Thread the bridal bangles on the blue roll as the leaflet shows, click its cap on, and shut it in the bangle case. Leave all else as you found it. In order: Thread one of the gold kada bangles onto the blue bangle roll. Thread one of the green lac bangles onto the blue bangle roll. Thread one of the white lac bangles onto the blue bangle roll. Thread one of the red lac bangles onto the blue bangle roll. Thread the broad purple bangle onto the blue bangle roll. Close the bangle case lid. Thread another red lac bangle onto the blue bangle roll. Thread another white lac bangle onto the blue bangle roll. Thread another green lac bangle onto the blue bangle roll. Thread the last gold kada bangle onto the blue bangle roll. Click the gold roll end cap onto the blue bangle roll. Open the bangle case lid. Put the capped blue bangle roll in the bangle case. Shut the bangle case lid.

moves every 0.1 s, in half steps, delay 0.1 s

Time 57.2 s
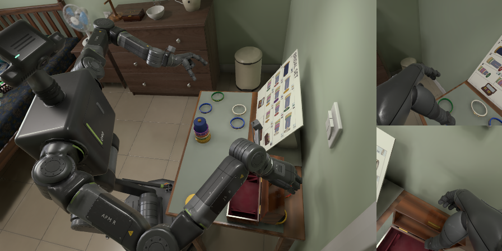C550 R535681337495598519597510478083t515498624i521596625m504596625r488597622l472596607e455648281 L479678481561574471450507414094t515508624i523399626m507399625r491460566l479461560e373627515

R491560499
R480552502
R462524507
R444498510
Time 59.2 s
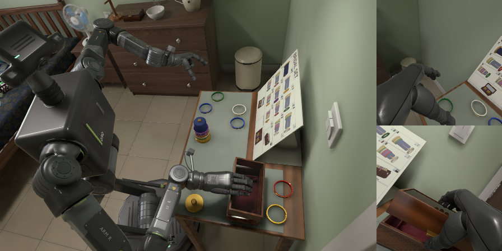C550 R506705343561579504578441482083t515497624i521596625m504596625r488596622l472596607e432671271 L478678481561574471450508414094t515508624i523399626m507399625r491460566l479461560e373627515

R489522503494500472500t500501500
R493514500496500481500
R498506499
R498504499499500497500
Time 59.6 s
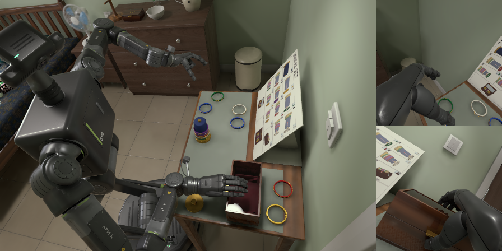C550 R504709344574567501566427485083t515497624i521596625m504596625r488596622l472596606e429676274 L478678481561574471450508414094t515508624i523399626m507399625r491460566l479461560e373627515

hold
hold
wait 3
R502498497
hold
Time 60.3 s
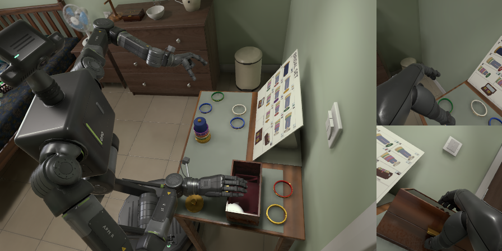C550 R503710344576565500565425485082t515498624i521596625m504596625r488596622l472596606e429677274 L478678481561574471450507414094t515508624i523399626m507399625r491460566l479461560e373627515

R502500497
R501500498
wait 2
R487494501t500499500m500501500
R473486505
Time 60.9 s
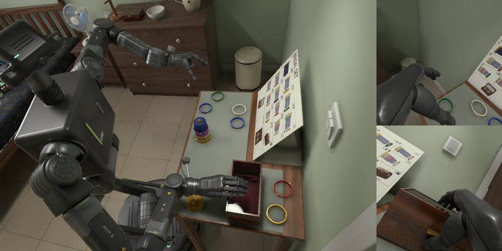C550 R504710344576565500565425485083t515498624i521596625m504596625r488596622l472596607e429677274 L478678481561574471450508414094t515508624i523399626m507399625r491460566l479461560e373627515

R459474509499500502500
R453458511499500506500
R458434511499498516500e507480485
R473416509501498524500e523468486
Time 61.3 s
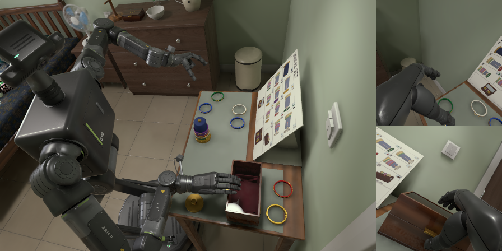C550 R497705345575566500566426486084t515497624i521596625m504597625r488596622l472596607e427677273 L478678481561574471450508414094t515508624i523399626m507399625r491460566l479461560e373627515

R520418506500498531500e541458495
R566438504499498532500e552456504
R602456500500496531500e555452511
R612470499500496531500e555456518
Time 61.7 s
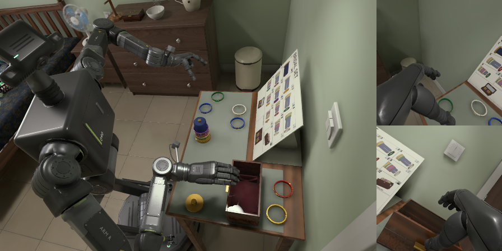C550 R496692347563577500577437486084t515497624i521596625m504597625r488596622l472596607e434670272 L478678481561574471450508414094t515508624i523399626m507399625r491460566l479461560e373627515

R617484498501498529500e552462526
R618494496499498528500e551466535 L499498497
R615504497499498528500e550470541
R615514497499498528500e550474548
